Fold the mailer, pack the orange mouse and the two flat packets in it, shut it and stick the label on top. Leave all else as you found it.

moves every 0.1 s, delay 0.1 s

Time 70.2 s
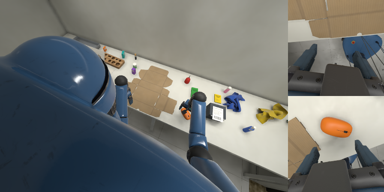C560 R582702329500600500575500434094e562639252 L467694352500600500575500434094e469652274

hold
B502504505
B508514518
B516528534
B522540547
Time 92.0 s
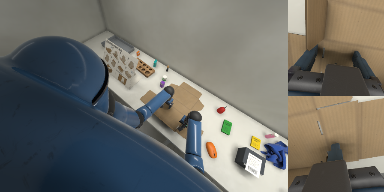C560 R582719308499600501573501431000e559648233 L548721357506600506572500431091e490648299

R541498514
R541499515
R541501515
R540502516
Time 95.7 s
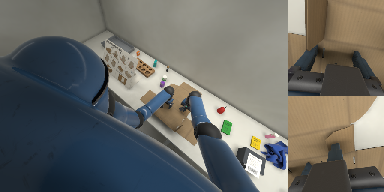C560 R586717341500600500573500431000e568622273 L548721356506600506572500431091e490648298

R511481491
R517476485
R524480479
R530486474
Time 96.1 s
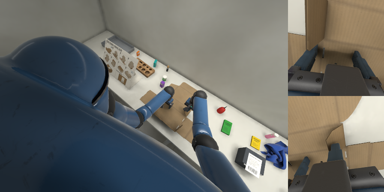C560 R592707335500600501573501431000e568633261 L548721357506600506572500431091e490648299

R523493480
R511499492
hold
hold
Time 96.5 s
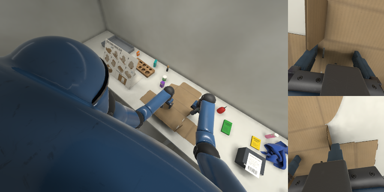C560 R598705329500600501573501431000e570636256 L548721357506600506572500431091e489648298

hold
hold
R505496501500486500518 L499506499
R508491500500471500535 L498498498
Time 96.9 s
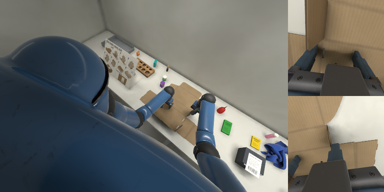C560 R598704329500600501578500438000e570636255 L548721356506600506572500431091e489648298

R507491500499466500500 L492495496
R503492500500466500540 L483493495
R500493500500466500537 L471496495
R498496500500466500537 L465499495
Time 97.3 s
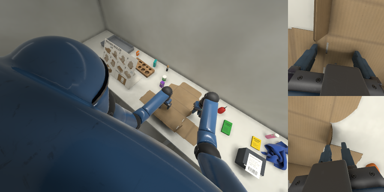C560 R600701328499600500599501485042e570635255 L540719354506600506572500431092e482650292

R497498503500466500500 L475503497
R497500505500467500523 L490508499
R498502505500467500500 L498513500
R497502505500466500515 L500515500
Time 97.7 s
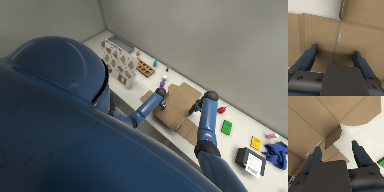C560 R599700330500600500595501530079e570635256 L534721353506600506572500431092e479651289

R496502505500466500500 L500515501
R496506506500469500500
R497525504500481500500
R497540500500493500500
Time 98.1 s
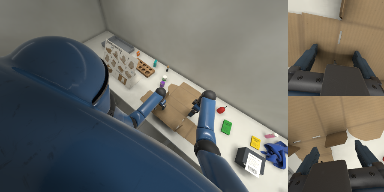C560 R597705332500600500569500572093e570634259 L534721354506600506572500431092e480651291

R495527495
R493505493
R491493492
R490489491
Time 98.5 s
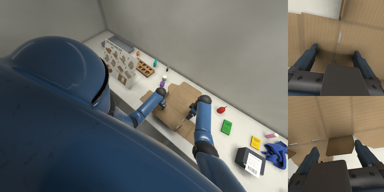C560 R595710329500600501569499573094e568636257 L534721354505600506572500431092e480651291

R488489489497500502500
R485490486495500504500
R483491483493500506500
R480495479491500508500
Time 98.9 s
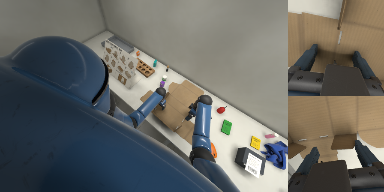C560 R590703325499600500569501573094e565640251 L534721354505600505571500430092e480651291

R479499478489500509500
R480504479488500510500
R482509480489500509500
R483515482491500508500
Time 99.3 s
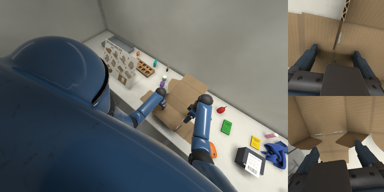C560 R583698318490599491568513572094e565641249 L534721354506600506571500430092e480651292

R485519484
R487523485495500504500
R490525488497500502500
R494526491498500501491
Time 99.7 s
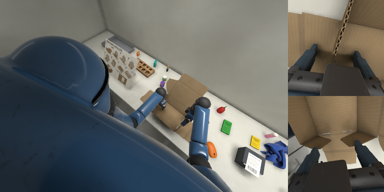C560 R578699313491599492568512572092e562645243 L535721355507600507571500430092e481651292

R499525497497500501500
R503524501497500501482
R504524503497500502500
R504524503496500503500
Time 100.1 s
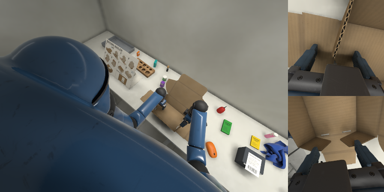C560 R578700313497600498569504572083e560646240 L535721355507600507571500430092e481651293

R503520502490500508500
R502517501486500513520
R500518498
R497520495494500504515
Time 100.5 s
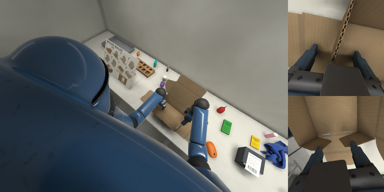C560 R579700314491599491568513572072e562645244 L535721355507599507571500430092e481651293

R497523496498499501500
R500525499499499501486 L500515501
R501525504499499500500
R501526506499500500475
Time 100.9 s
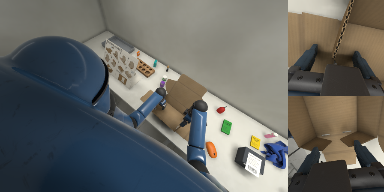C560 R578700314498600499569502572090e560646239 L535721355507600507571500430092e481651293

R501527506499499500500
R502528505499499500500
hold
hold
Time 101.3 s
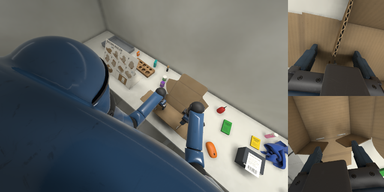C560 R578701316505600506569493572070e558647237 L535721355507600507571500430092e481651292

R502523499494499505500
hold
hold
hold
R501519496486501512504
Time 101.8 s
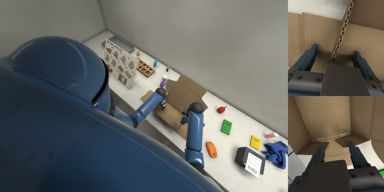C560 R578701316504600505569493572063e558647237 L535721355507600507571500430092e481651292

R501514493479501519530
R506508494483501516500
R510504497
R515504506
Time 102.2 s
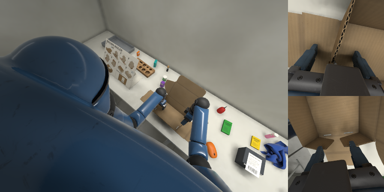C560 R579698313488599489568516571082e563644245 L535721354506600506571500430092e480651291

R516508511496501502500
R504513502495501503500
R489516489494500505500
R484520483495500504500
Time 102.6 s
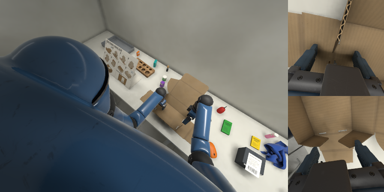C560 R581698315488599488569517571093e564642248 L534721354506600506571500430092e480651291

R486523485497500503500
R491524489498500502500
R496524494498500501494
R500522500498500500500
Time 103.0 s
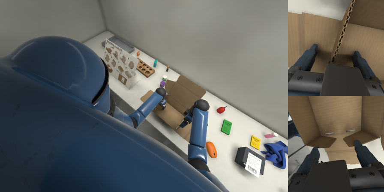C560 R577700311492599492569511572091e561646240 L535721355507600507571500430092e481651292

R502522504499500500485
R503520507500500500500
R503519509501500499491
R503521510502500498500
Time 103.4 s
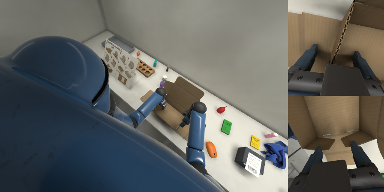C560 R577702312498600498570503571062e559647238 L535721355507600507572500430092e481651292

R503520509503500497500
hold
hold
hold
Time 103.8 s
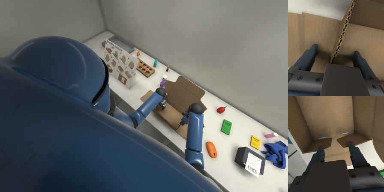C560 R577702314503600504570495571062e558648236 L535721355507600507572500430092e481651292

R503517500488499511505
R504511499481499518531
R508506500485500514500
R512504501492500507500
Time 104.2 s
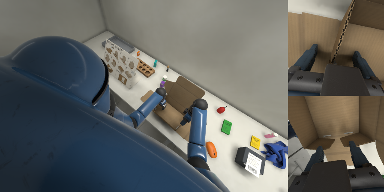C560 R578700314490599491569514571075e562645243 L535721355507599507572500430092e481651292

R515507506495500504500
R516510511
R503513501495501504500
R489516488494500505500
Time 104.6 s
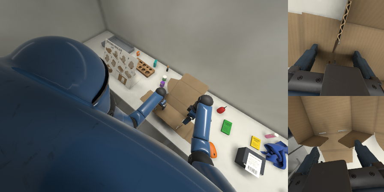C560 R583698316489599489569516571093e564642248 L534721354506600506572500430092e480651291

R484519483495500504500
R486522486497500503500
R491523490498500501500
R496523495499500500494
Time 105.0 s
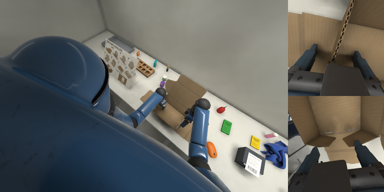C560 R577700311490599490569514571091e561645241 L535721355507600507572500430092e481651292

R500522501499500500500
R502521505499500500485
R503519508500500500500
R503517510502499499491
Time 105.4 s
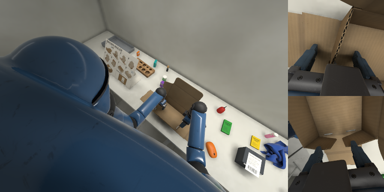C560 R577702311495600495570507571073e559647238 L535721355507600507572500430092e481651292

R504520511503499497500
R504519510503499497500
R503520507501499499500
R503520504
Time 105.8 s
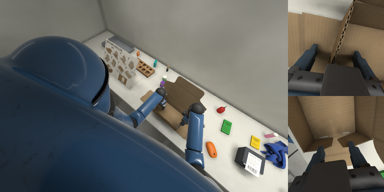C560 R577702314502600503570496571062e559647237 L535721355507600507572500430092e481651293

hold
hold
R502518502495499504494
R501517501494499505484
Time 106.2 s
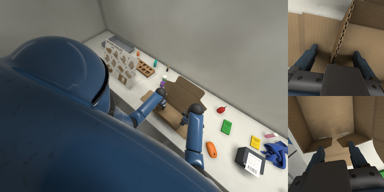C560 R577702314503600504570495571062e558648236 L535721355507600507572500430092e481651292

R501517500494499506500
R501517500494499506481
R501514501495500505500
R501513500495500504500
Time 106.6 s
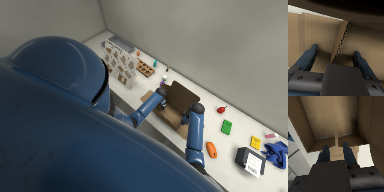C560 R576704313497600498570503572035e559647237 L534721354506600506572500430092e480651292

hold
hold
hold
L500506500500499500460
L499498499500500500460
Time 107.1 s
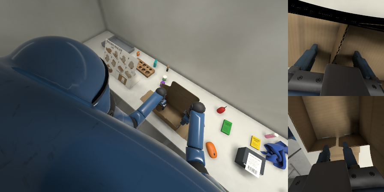C560 R576704312496600496569506572035e559647238 L534721354506600506572500430092e480651292

L499497499500500501460
hold
L502500501500500500460
L502501502500500500460
